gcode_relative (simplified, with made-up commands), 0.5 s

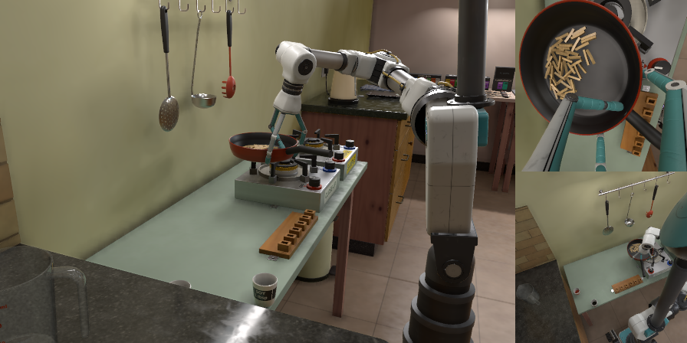R 513 -303 970, 26 -12 -96, -84 46 -29, 101, tips 0 37 172, 58 32 199, -59 32 200. Camera 142 1017 1357, 29 -90 -31, -95 -31 1

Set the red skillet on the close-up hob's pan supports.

G91 G1 X-24.2 Y-87.8 Z-5.3 A-0.5 B0.2 C-4.2 S86.5
